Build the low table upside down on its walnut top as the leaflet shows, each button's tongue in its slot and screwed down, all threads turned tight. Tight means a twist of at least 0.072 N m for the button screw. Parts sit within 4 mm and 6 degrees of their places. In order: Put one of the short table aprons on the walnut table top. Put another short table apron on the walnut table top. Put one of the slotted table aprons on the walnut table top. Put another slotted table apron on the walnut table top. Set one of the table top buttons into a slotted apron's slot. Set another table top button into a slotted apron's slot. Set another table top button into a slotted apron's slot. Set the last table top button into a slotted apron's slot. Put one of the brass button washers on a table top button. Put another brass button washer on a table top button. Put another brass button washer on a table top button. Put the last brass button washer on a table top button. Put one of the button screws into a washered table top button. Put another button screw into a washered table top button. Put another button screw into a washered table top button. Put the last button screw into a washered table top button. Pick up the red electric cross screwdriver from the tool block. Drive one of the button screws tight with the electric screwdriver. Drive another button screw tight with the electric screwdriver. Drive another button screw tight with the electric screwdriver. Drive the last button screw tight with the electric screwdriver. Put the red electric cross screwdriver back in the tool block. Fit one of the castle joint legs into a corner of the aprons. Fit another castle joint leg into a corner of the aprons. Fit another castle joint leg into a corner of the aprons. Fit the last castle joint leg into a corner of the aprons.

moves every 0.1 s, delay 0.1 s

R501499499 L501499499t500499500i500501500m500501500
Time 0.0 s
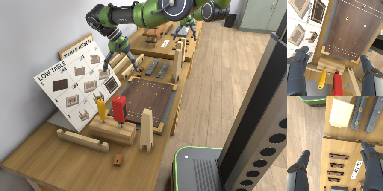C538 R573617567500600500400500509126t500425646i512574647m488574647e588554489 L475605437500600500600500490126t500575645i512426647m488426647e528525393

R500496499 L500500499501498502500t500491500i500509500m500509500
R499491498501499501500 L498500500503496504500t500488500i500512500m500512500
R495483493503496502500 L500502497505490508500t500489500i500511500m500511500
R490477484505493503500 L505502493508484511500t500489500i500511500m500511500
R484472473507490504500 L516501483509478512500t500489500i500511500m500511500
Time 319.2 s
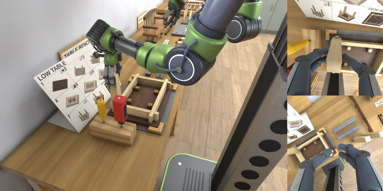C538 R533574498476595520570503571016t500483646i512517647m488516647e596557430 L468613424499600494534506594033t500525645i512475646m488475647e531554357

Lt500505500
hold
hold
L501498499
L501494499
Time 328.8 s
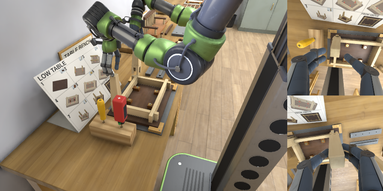C538 R492599488501600504535496593026t500480645i512523646m488523647e570556456 L468599424499600494534506594046t500532645i512469647m488469647e531554357

hold
hold
hold
hold
hold
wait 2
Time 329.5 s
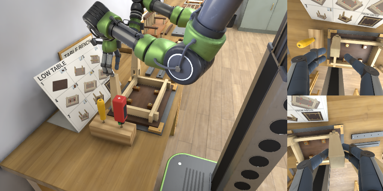C538 R491601487501600504533496594026t500480645i512523646m488523647e569556456 L468599424499600494534506594046t500532645i512469647m488469647e531554357

hold
R500499499500500499500
R499500499500499498500
R499501500500499497500
R499503500
R500505499
R501506499
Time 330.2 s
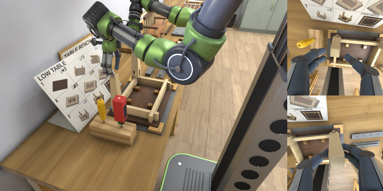C538 R490602487504600504532496595026t500480645i512523646m488523647e568555457 L468599424499600494534506594046t500532645i512469647m488469647e531554357

R501505499t500517494m500483494
R502505499
R501506499
R501506499
R501506499
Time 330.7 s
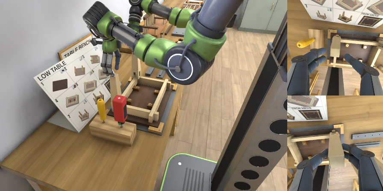C538 R490605487504600503532496595026t500480645i512523646m488523646e568555457 L469599424499600494534506594046t500532645i512469647m488469647e531554357

R501505499
R501505499
R501505499
R501506499
R501506499
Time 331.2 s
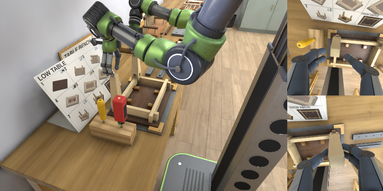C538 R490607487504600503532496595026t500480645i512523646m488523646e568555457 L468599424499600494534506594046t500532645i512469647m488469647e531554357

R501506499
R501505499
R501505499
R501505499
R500506499
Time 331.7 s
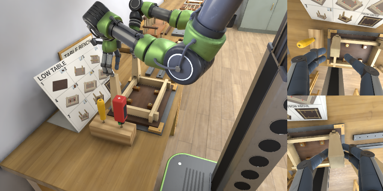C538 R491610487504600503532496595026t500480645i512523646m488523646e568555457 L468599424499600494534506594046t500532645i512469647m488469647e531554357

R500506499
R500505499
R501505499
R501504499
hold
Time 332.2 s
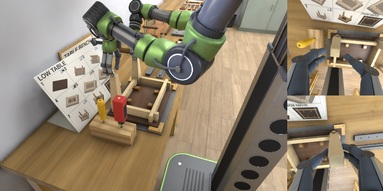C538 R490613487504600503532496595026t500480645i512523646m488523646e568555457 L468599424499600494534506594046t500532645i512469647m488469647e531554357

R501499499
hold
hold
hold
hold
hold
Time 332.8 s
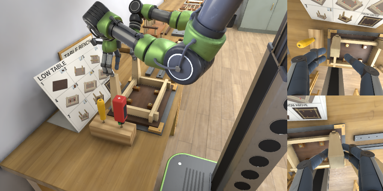C538 R490613487504600503532496595026t500480645i512523646m488522646e568555457 L468599424499600494534506594046t500532645i512469647m488469647e531554357

Rt500514495i500487495m500487496
Rt500505499i500495499m500495499
Rt500499500i500501500m500501500
Rt500498500i500502500m500502500
Rt500497500i500503500m500503500
Rt500496500i500504500m500504500
Rt500491500i500507500m500507500
Rm500505500
Ri500502500
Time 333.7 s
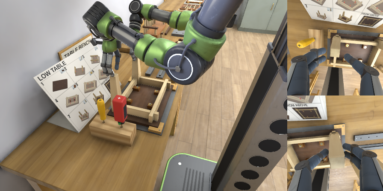C538 R490613487504600504532495595038t500473646i512528647m488528647e568555457 L468599424499600494534506594046t500532645i512469647m488469647e531554357

hold
R501499500
R501496500
R501491500
R501479499
R501469499
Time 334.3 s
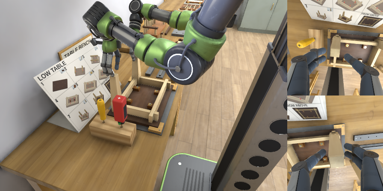C538 R490612487504600504532495595046t500468646i512531647m488531647e568555457 L468599424499600494534506594046t500532645i512469647m488469647e531554357

R501465499
R501468499
R501478499
hold
hold
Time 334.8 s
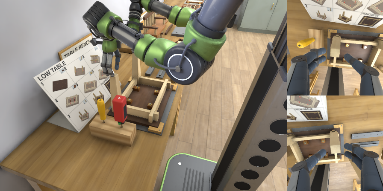C538 R490600487503600504532495595046t500468646i512531647m488531647e568555457 L469599424499600494534506594046t500532645i512469647m488469647e531554357

hold
hold
hold
R508497504500505500500 L501497495
R516496510500510500500 L500494489
R532493520500520501500 L498492475501500500500
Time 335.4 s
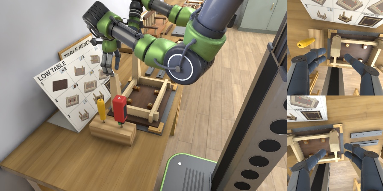C538 R492599488504600503534495594046t500468646i512531647m488531647e568555457 L468599423499600494534506594046t500532645i512469647m488469647e531554357

R545491528500529501500 L497491462502500500500
R555491534500536501500 L495493447
R558493537500539501500 L495495438502500499500
R558497537501541501500 L494497434502500499500
R556501536501541500500 L493498433502500499500
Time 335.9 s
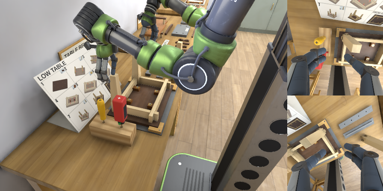C538 R511596501503600501572497569046t500468646i512531647m488531647e580558453 L467596405499600497534503594046t500532645i512469647m488469647e535556350

R555503536501541500500 L493499434502500500500
R555504536501541500500 L493499438502500500500
R555505536501541500500 L495499450
R555505535501542499500 L497499465
R554505534501541499500 L499499480
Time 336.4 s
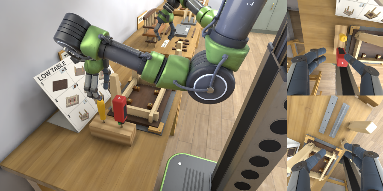C538 R534598516502600499599498516046t500468646i512531647m488531647e588558444 L464596380500600501534500594046t500532645i512469647m488469647e540557343

R552506534501541499500 L500499491
R549508531501538499500
R543509527500535499500
R532510519500526499500
R521509512501517499500
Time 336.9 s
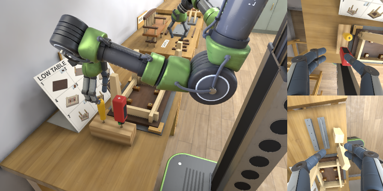C538 R555601529502600498592497460046t500468646i512531647m488531647e589558441 L463595376500600500534500594046t500532645i512469647m488469647e540557343

R511506506
hold
hold
R501500499500500500500
hold
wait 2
